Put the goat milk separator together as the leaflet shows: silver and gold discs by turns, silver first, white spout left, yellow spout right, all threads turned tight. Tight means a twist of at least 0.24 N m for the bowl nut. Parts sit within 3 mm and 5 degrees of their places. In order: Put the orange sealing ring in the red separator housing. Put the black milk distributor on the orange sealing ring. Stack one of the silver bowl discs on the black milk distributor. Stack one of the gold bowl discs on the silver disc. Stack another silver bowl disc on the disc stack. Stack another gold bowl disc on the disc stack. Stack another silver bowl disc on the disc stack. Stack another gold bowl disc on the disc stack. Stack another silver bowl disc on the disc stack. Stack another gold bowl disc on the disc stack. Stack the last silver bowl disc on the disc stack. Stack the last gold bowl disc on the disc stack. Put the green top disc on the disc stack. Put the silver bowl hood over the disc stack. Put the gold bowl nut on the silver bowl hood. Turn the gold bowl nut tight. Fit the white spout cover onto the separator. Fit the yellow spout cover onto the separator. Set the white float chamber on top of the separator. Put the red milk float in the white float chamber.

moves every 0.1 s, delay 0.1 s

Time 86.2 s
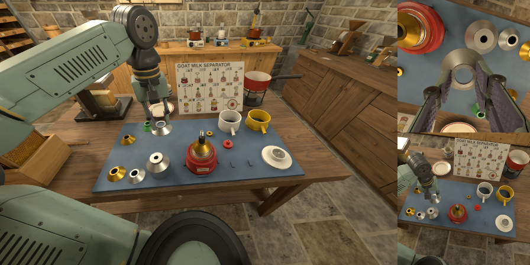C545 R474569336500600499406500465033e423537265 E495545

R550483498e516488529
R551493498
R550504497e515494528
R545511498e511505532
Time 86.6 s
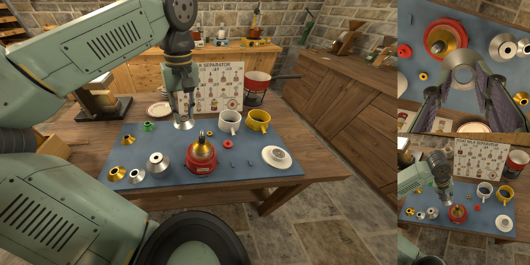C545 R494563335500600499406499465033e430532277 E495545

R533513499e508507525
R519509500
R509505499
hold
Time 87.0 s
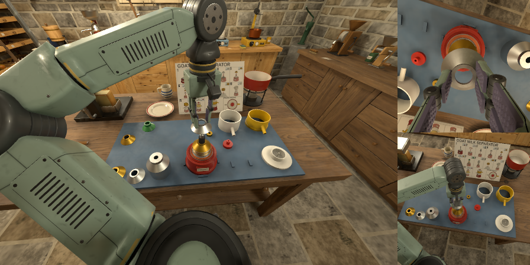C545 R507567334500600499406500465033e434532287 E495545

hold
hold
R500505500
R500510499501500500500
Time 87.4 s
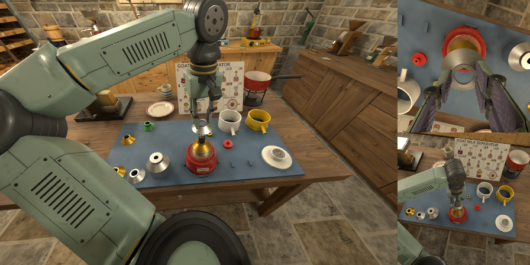C545 R507568334500600499406500465033e434532287 E495545

R499516499
R499520499
R500522500
R501522500
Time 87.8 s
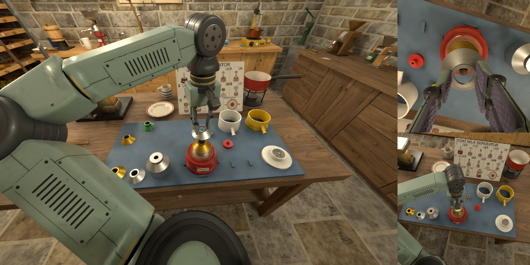C545 R507575334500600500406500465033e433535287 E495545

R500522500
R500522500
R500521500e497506500
R500520500e497505500
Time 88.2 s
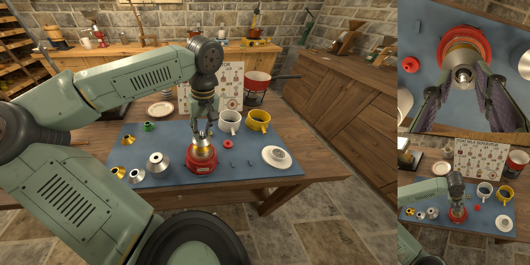C545 R507584334500600500406500465033e431539288 E495545

R500515500e498504500
R500510500
R500505500
R500502500500500500518
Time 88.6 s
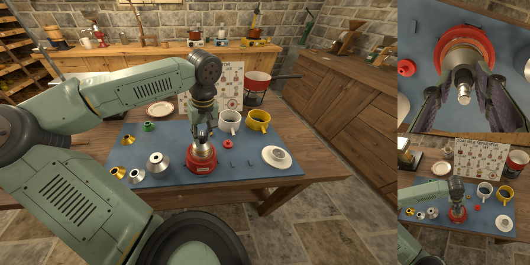C545 R507590334500600500406500465033e430541288 E495545

hold
hold
hold
hold
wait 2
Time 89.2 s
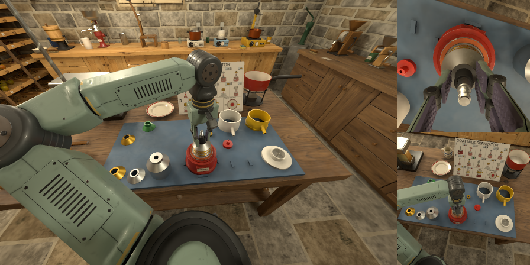C545 R507590334500600500406500465034e430541288 E495545

hold
hold
hold
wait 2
R500493500
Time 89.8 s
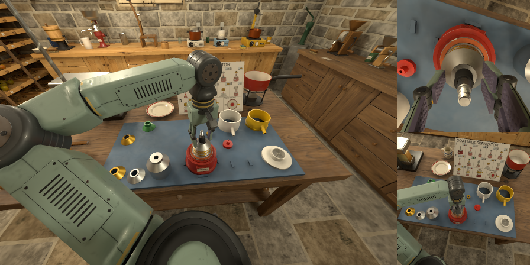C545 R507590334500600500406500465051e430541288 E495545

R499483500500500500505
R498468500
R494458499
R479463496
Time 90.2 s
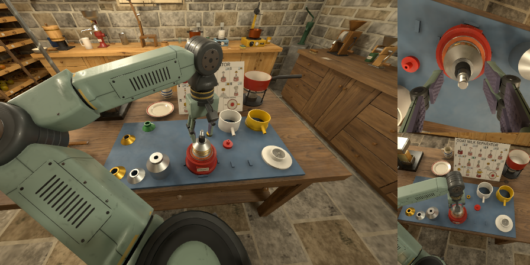C545 R506581334500600500406500465056e431539287 E495545

R463475493
R451496491e478514467
R448513491e475523464
R447522491e477526463
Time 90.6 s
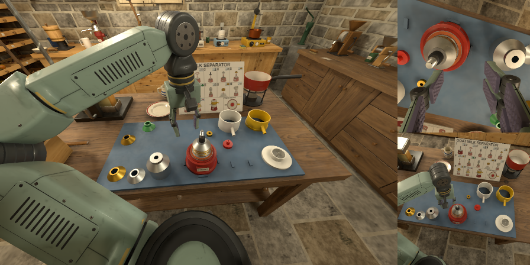C545 R491574331501600500406501465056e426540278 E495545

R448524491e482516455
R448524490e487511453
R447524489e492505450
R447524490e495507456
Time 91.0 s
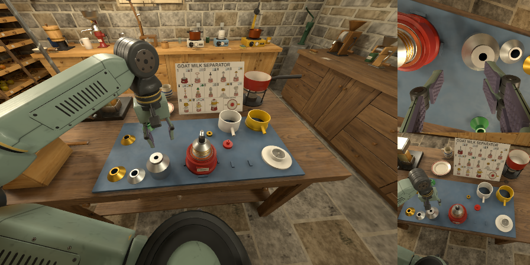C545 R469584328501600500406501465056e418548260 E495545

R447523491e499501456
R448524491e499506463
R447524490e498514468
R448524490e497520474
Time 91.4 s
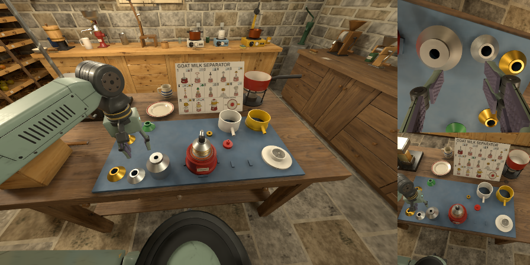C545 R447594324501600500406501465056e416550242 E495545

R448523491e498520478
R450522491e498520482
R454521492
R466516494
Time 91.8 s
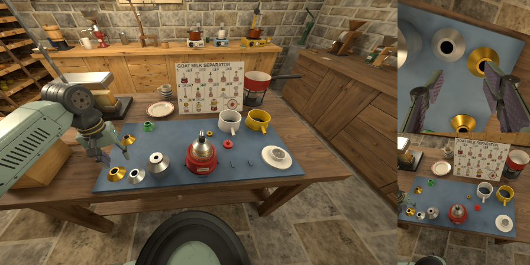C545 R426603320501600500406501465056e415559233 E495545

R479510496
R490505498
hold
hold
